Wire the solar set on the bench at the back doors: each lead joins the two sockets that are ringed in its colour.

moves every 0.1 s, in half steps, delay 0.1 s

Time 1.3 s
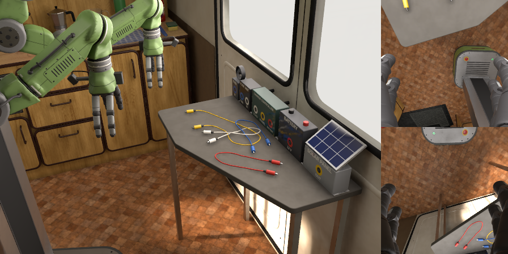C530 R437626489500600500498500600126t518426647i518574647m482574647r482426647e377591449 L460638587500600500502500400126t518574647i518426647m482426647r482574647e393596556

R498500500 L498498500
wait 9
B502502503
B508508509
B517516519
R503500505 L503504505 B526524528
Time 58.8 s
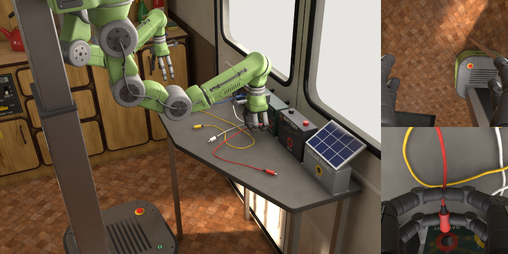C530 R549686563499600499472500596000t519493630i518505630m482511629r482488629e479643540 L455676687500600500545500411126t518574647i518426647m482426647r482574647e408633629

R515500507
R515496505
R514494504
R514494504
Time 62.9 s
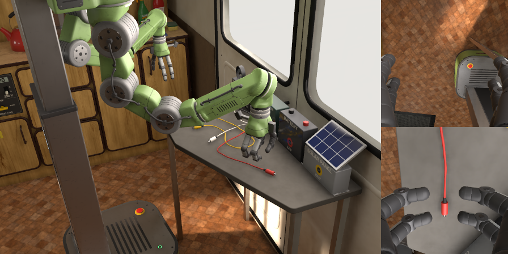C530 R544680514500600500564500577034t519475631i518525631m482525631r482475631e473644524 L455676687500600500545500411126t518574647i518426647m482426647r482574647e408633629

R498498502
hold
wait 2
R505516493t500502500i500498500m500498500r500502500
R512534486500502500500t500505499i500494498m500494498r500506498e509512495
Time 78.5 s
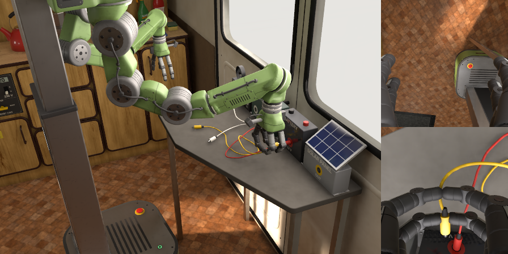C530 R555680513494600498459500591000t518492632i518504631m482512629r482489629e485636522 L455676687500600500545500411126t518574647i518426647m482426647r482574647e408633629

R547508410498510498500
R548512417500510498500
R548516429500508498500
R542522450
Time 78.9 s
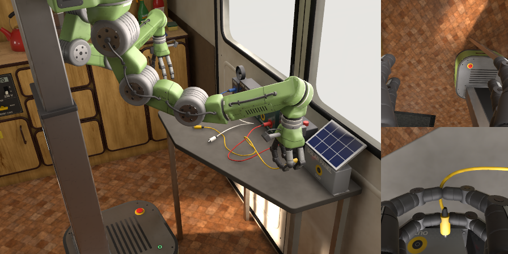C530 R565683494494600499467499594000t518492632i518504631m482512629r482489629e497632513 L455676687500600500545500411126t518574647i518426647m482426647r482574647e408633629

R533524471
R518514487
hold
R498498502498500498500
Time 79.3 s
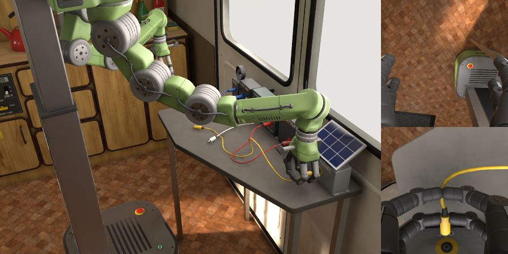C530 R572687488494600499468499595000t518492632i518504631m482512629r482489629e501630511 L456676687500600500545500411126t518574647i518426647m482426647r482574647e408633629

hold
hold
R507500507
R516498511500500502500
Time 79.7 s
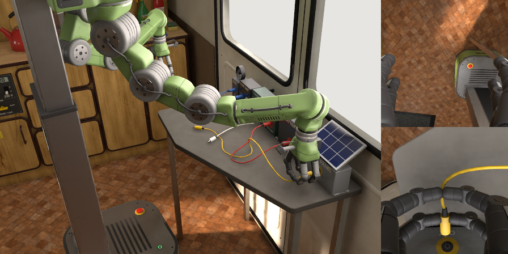C530 R572687488495600498468500595000t518492632i518504631m482512629r482489629e501630511 L455676687500600500545500411126t518574647i518426647m482426647r482574647e408633629

R518496511
R515498508
R511498506
R508496503
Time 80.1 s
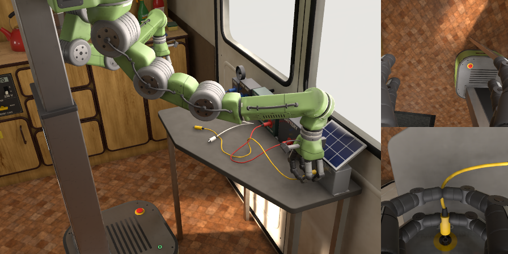C530 R576687490494600498468500595000t518492632i518504631m482512629r482489629e505626511 L456676687500600500545500411126t518574647i518426647m482426647r482574647e408633629

R506492503
R508492503
R506496503
R508496503
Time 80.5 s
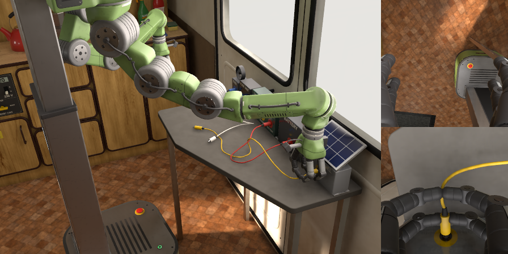C530 R576686491494600498468500595000t518492632i518504631m482512629r482489629e506626511 L455676687500600500545500411126t518574647i518426647m482426647r482574647e408633629

R511494506
R515494507
R521494507
R525494510
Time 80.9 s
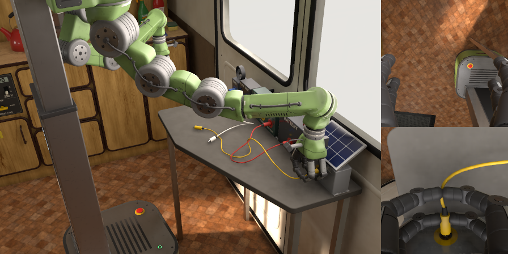C530 R577687491494600498469500595000t518492632i518504631m482512629r482489629e507624511 L455676687500600500545500410126t518574647i518426647m482426647r482574647e408633629

R525492510498500498500
R521492507
R512492504
R504494503
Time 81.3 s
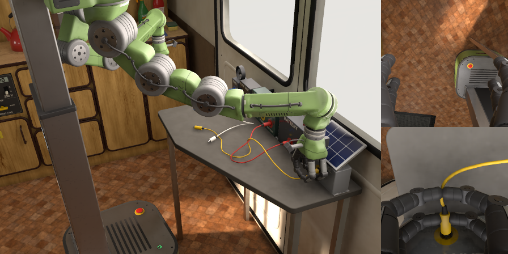C530 R578687491494600498469500595000t518492632i518504631m482512629r482489629e507625511 L455676686500600500545500410126t518574647i518426647m482426647r482574647e408633629

R504494503
hold
hold
hold
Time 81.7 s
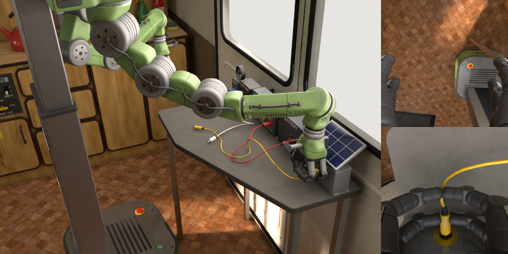C530 R577687491495600498469500595000t518492632i518504631m482512629r482489629e506625511 L455676687500600500545500411126t518574647i518426647m482426647r482574647e408633630

R504492503500500498500
R502492502501502494500
hold
R505492505
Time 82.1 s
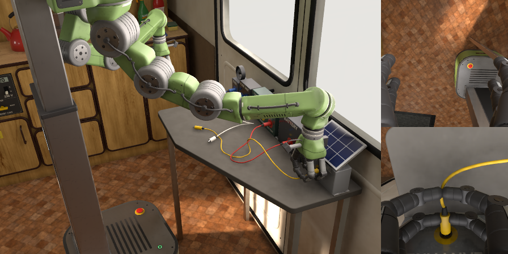C530 R577687491497600499470500595000t518492632i518504631m482512629r482489629e505627511 L455676687500600500545500411126t518574647i518426647m482426647r482574647e408633630

R511492506
R517492507
R523492510
R529492511
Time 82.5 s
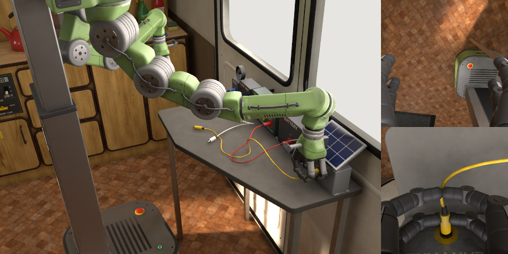C530 R578686491497600499470500595000t518492632i518504631m482512629r482489629e506625511 L455676687500600500545500411126t518574647i518426647m482426647r482574647e408633629

R523494510
R519494507
R510498504
R500500500
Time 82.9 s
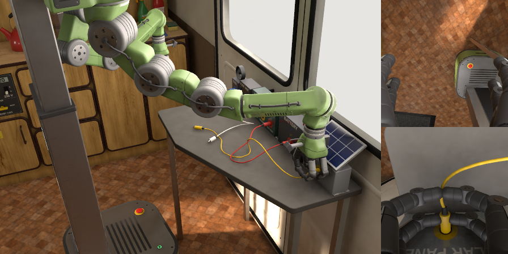C530 R578686491497600499470500595000t518492632i518504631m482512629r482489629e506625511 L455676687500600500545500410126t518574647i518426647m482426647r482574647e408633629

R498500500
hold
hold
hold
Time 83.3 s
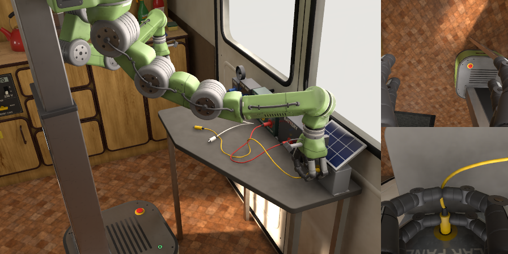C530 R578686491497600498470501595000t518492632i518504631m482512629r482489629e505626511 L455676687500600500545500411126t518574647i518426647m482426647r482574647e408633630

Rt500519484i500475478m500476483r500524484
Rt500508492i500489490m500487493r500513493
Rt500495497i500507498m500501500r500498500
R502500502t500490499i500514500m500507502r500493502
Rt500489500i500516501m500507501r500492502
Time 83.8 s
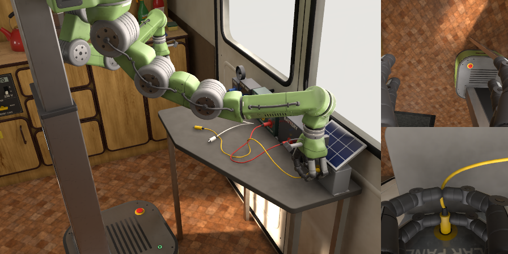C530 R578686491497600499470501595001t518490629i518506629m482513630r482487629e506626511 L455676687500600500545500411126t518574647i518426647m482426647r482574647e408633629

Rt500493501m500507501r500493502
Rt500498500i500504500m500502500r500497500
Rt500501500r500500499
Ri500499500r500501500
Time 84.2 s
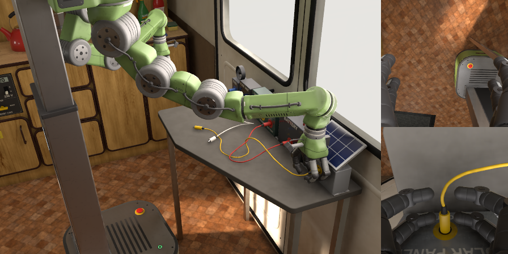C530 R579687492497600498469501595023t518481630i518520631m482520631r482480631e506626512 L456676687500600500545500411126t518574647i518426647m482426647r482574647e408633629

Ri500499500m500499500r500501500
R490486500500498500500
R476462500500492500500
R460456510500476500500t500494500i500506500m500506500r500494500
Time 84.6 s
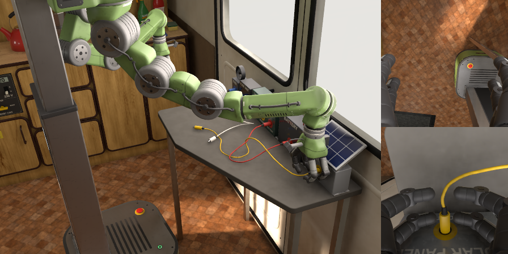C530 R577685491497600498468501595021t518482631i518519630m482519631r482481631e504627512 L456676687500600500545500411126t518574647i518426647m482426647r482574647e408633629

R447470526500454500500t500493500
R443484539502438500500
R444492544502432502500
R448498546500430502500
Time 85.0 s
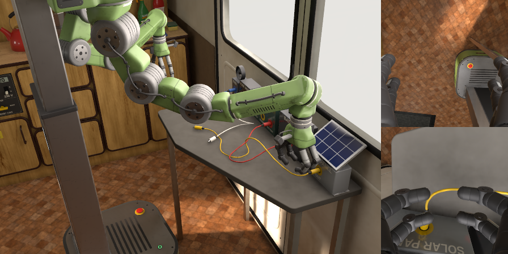C530 R567679497499600498437501578033t518475631i518524631m482524631r482476631e493633516 L455676687500600500545500411126t518574647i518426647m482426647r482574647e408633629

R450500547500430500500
R450498547502430500500
R448496548502430502500
R450498549500430502500
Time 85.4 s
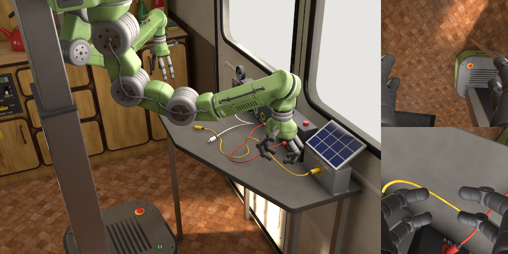C530 R556679507500600498407501536034t518475631i518525631m482525631r482475631e481636522 L456676687500600500545500411126t518574647i518426647m482426647r482574647e408633629

R451498551500432500500
R453498553502432500500
R454500557502432502500
R459500564502432502500
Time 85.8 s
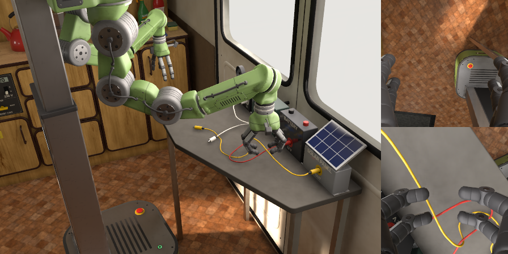C530 R546678518501600498401501484034t518475631i518525631m482525631r482475631e470637526 L455676687500600500545500411126t518574647i518426647m482426647r482574647e408633629

R460500571502432502500
R463502577502432502500
R464502583502432500500
R466502588502432500500
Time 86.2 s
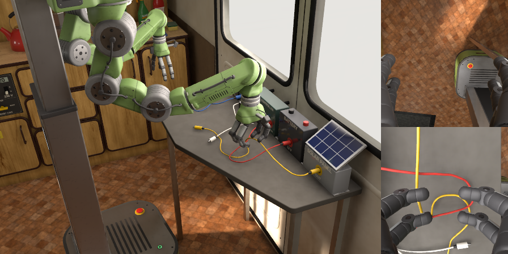C530 R538679534501600499422500438034t518475631i518525631m482525631r482475631e462636530 L455676687500600500545500411126t518574647i518426647m482426647r482574647e408633629

R465502590502432502500
R465504592502432502500
R465504592502432500500
R464502587502432500500
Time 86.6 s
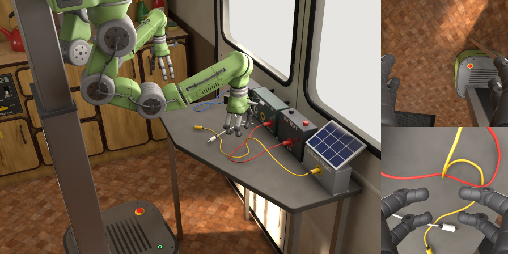C530 R530679554501600499463500407034t518475631i518525631m482525631r482475631e457635533 L455676687500600500545500411126t518574647i518426647m482426647r482574647e408633629

R462502585502432502500
R464502575502432502500
R468502558502432500500
R472502534502432500500
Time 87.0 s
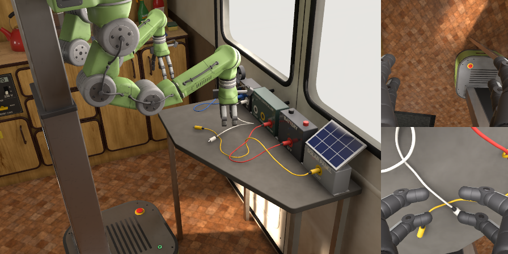C530 R522680572500600500514499401034t518475631i518525631m482525631r482475631e455634536 L455676687500600500545500411126t518574647i518426647m482426647r482574647e408633629

R476500510502432500500
R482500487502436500500
R489500468500442502500
R493500468500456502500e489498490
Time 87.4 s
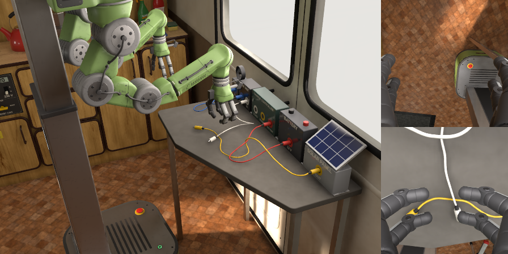C530 R518680573500600500559500420034t518475631i518525631m482525631r482475631e452631534 L455676687500600500545500411126t518574647i518426647m482426647r482574647e408633629

R497500483500478500500e495504495
Re500502500
hold
hold
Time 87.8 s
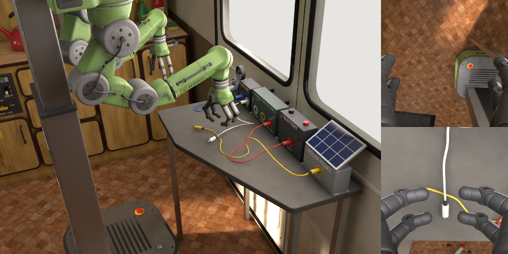C530 R518681570500600500571500429034t518475631i518525631m482525631r482475631e451632533 L455676687500600500545500411126t518574647i518426647m482426647r482574647e408633629

R491514491505502497500t500506500i500495500m500495500r500505500
R484532483509502491500
R479544478512502488500i500495500m500495500r500505500
R479546478510504487500t500502499i500496498m500496498r500504498
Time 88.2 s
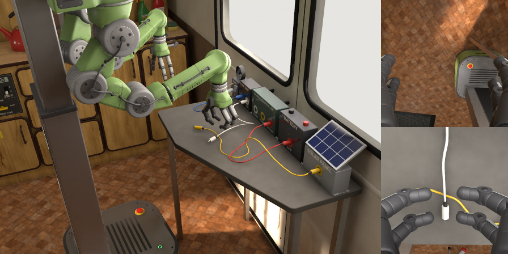C530 R516685568504600504570500429025t518480631i518521631m482521631r482479631e444637529 L455676687500600500545500411126t518574647i518426647m482426647r482574647e408633629

R484544485507502493500t500499500i500499500m500499500r500501500
R493536493505500497500t500499499i500497499m500497499r500503499
R498524498t500504498i500491497m500491497r500509497
R500512498t500504501i500496501m500496501r500504501
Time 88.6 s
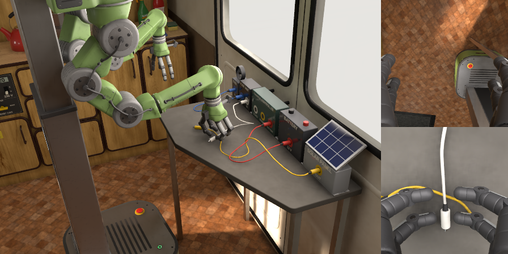C530 R513694565509599509569501428022t518480630i518518630m482518630r482482630e439640527 L455676687500600500545500411126t518574647i518426647m482426647r482574647e408633630

R498504500t500504501i500497501m500497501r500503501
Rt500503501i500498502m500502502r500498502
R498500498t500504501i500496501r500498501
Rt500504500i500496500
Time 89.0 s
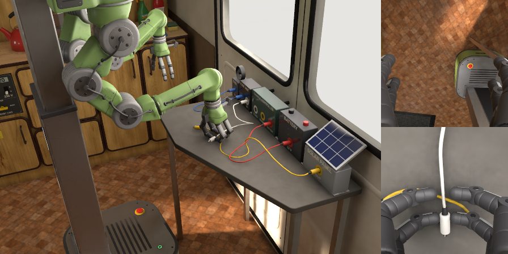C530 R513695565509599509569501428011t518485630i518513630m482514630r482486630e439641527 L455676687500600500545500411126t518574647i518426647m482426647r482574647e408633629

Rt500504500i500495500
Rt500504500i500495500
Rt500504500i500495500
Rt500504500i500495500
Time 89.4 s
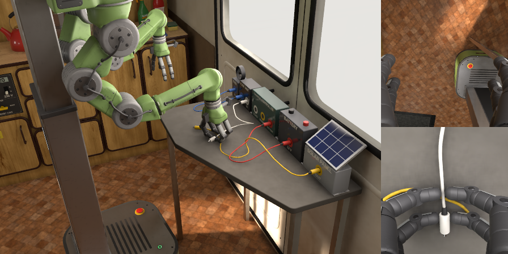C530 R514695565509599509569501428001t518490631i518507631m482514630r482485630e439641527 L455676687500600500545500411126t518574647i518426647m482426647r482574647e408633630

Rt500504500i500494500
Rt500505499i500494499
Rt500504496i500493495m500495498r500505498
Rt500509493i500486490m500487494r500513494
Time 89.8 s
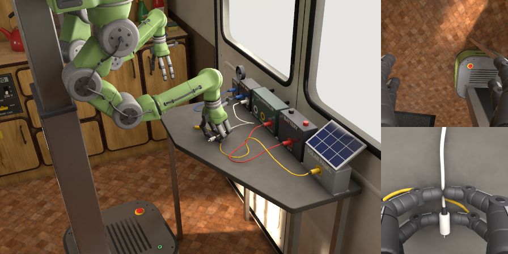C530 R514695565509599509569501428000t518491633i518506633m482514630r482485630e439641527 L455676687500600500545500411126t518574647i518426647m482426647r482574647e408633630

Rt500514489i500479484m500481489r500519489
Ri500479484m500481489r500519489
Rm500482489
Rt501512492i500482487m500485492r500516492
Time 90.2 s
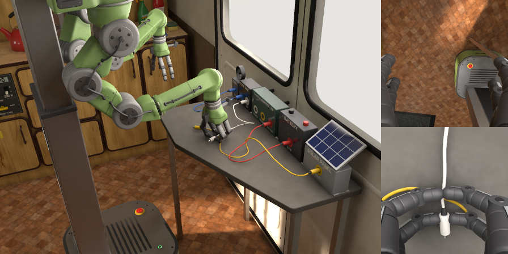C530 R514695565509599509569501428000t518492631i518505631m482511629r482488629e439641527 L455676687500600500545500411126t518574647i518426647m482426647r482574647e408633630

R498494500500502500500t501508494i500487491m500490495r500510495
R500472500500516500500t500509494i500485490m500489494r500512494
R502450500500532500500m500488494r500513493
R504448503498548500500
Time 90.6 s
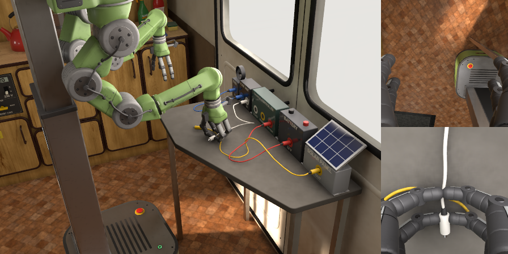C530 R514691565509599508563501423000t518492631i518505631m482512629r482487630e439639527 L455676687500600500545500411126t518574647i518426647m482426647r482574647e408633630

R504456503498560502500t500510493m500488493
R504468503500566502500t500512492i500482487m500485491r500516491
R504478503500568502500t500514490i500479484m500482488r500518488
R502488500500566502500t500515489i500477482m500480487r500521487
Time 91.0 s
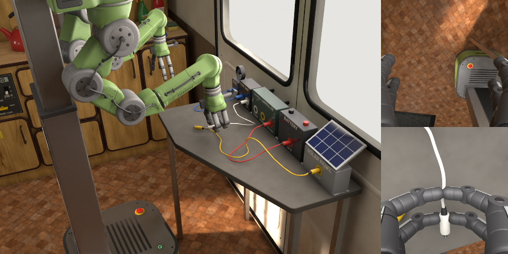C530 R515683566511599503523500403000t518492631i518505631m482512629r482488630e442638529 L455676687500600500545500411126t518574647i518426647m482426647r482574647e408633630

R500492500500566502500t500517487i500475479m500477484r500523484
R498492502500566502500t500518485i500473476m500475482r500525482
R497492504500566502500t500519485i500472475m500474481r500526481
R495494503500566502500
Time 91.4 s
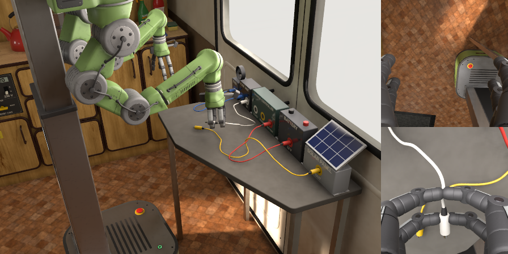C530 R515681566510600497474500404000t518493631i518504631m482511629r482488629e445639530 L455676687500600500545500411126t518574647i518426647m482426647r482574647e408633629

R496492501502566502500
R495492503502566500500
R493492505502566500500
R491494505502566502500
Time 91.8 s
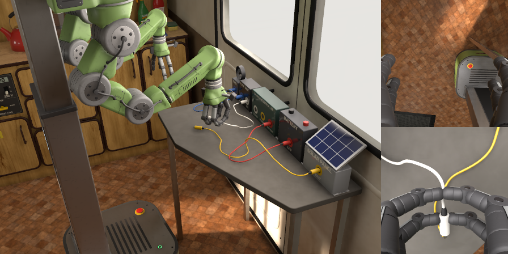C530 R514680567507600494430500428000t518493631i518504631m482511629r482488629e447640532 L455676687500600500545500411126t518574647i518426647m482426647r482574647e408633629

R493494507502566502500e509488506
R494494509500566500500
R496496510500566500500
R498498512502566500500
